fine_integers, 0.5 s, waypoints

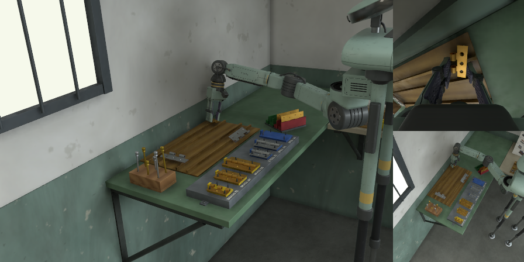R 889 -111 35, 5 25 -97, -43 -87 -25, 34. Base. Camera -169 1510 768, 54 -75 -38, -83 -56 -6
88921,-11051,3527,-28123,6380,121,3390,0,0,0

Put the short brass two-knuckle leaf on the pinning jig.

88760,-10859,5410,-28128,6381,125,2425,-14,-3,0
